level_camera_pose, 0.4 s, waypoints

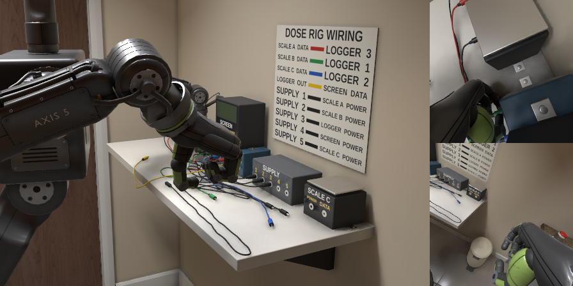R -12 241 664, -5 97 23, 88 -6 46, 10, tips 18 29 106, 17 65 108, 6 43 74, -10 40 66, -21 39 60. L -14 476 1655, 44 81 -38, 50 -57 -65, 0, tips 12 -37 106, 18 -57 110, 6 -45 62, -10 -42 56, -22 -42 51. Base. Camera 504, 0 25 97, 100 -1 0
R497560416495597523588494546010t500500500i500500500m500500500r500500500l500500500 L497619664544581462550443435000t500500500i500500500m500500500r500500500l500500500 B500500500

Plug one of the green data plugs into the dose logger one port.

R497560417495597523588494546010t499499500i500500499r500501500 L498619664545580461542442430000t509476482i506527477r500501502l501501501
